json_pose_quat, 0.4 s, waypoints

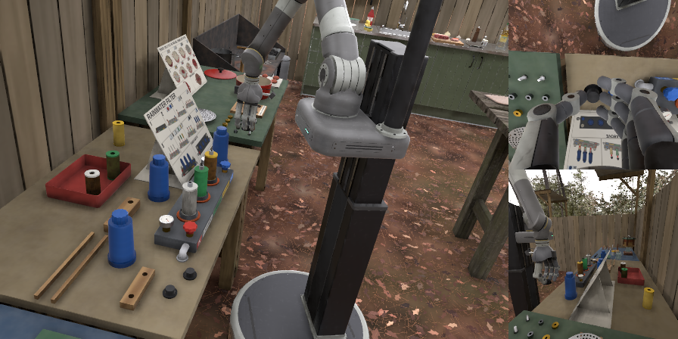R 264 -403 158, 0 0 -100, 33 94 0, 21, tips 0 -23 176, 30 15 177, 0 21 179, -30 18 177. Base. Camera 536 1155 813, -18 -86 -48, -98 14 12
{"arm": {"position": [0.264, -0.403, 0.158], "rotation": [0.001, 0.167, 0.986, 0.002], "gripper": 0.021, "thumb": [0.000, -0.023, 0.176], "index": [0.030, 0.015, 0.177], "middle": [0.000, 0.021, 0.179], "ring": [-0.030, 0.018, 0.177]}, "base": [0.000, 0.000, 0.000]}

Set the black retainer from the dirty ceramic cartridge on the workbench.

{"arm": {"position": [0.260, -0.410, 0.071], "rotation": [0.001, 0.167, 0.986, -0.002], "gripper": 0.006, "thumb": [0.000, -0.020, 0.174], "middle": [0.000, 0.015, 0.177]}, "base": [0.000, 0.000, -0.001]}
